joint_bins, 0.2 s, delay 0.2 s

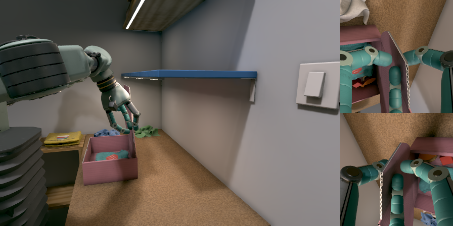R joints 105 27 -88 106 -129 99 86, 546 -51 213, 42 14 -90, -76 59 -26, 15, tips 0 -17 147, 13 8 147, -11 9 147. L joints 108 66 -91 107 -119 95 51, 532 357 212, 42 -11 -90, 72 64 26, 15, tips 0 16 133, 13 -8 132, -12 -9 132. Torso joints 264. Base. Camera 513 -765 385, 23 96 -17, 97 -23 1

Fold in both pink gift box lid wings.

126 127 131 130 125 132 146 23 128 129 128 128 128 128 128 128 128 127 129 131 132 127 130 146 25 128 128 128 128 128 128 127 128 128 128 128 128 128
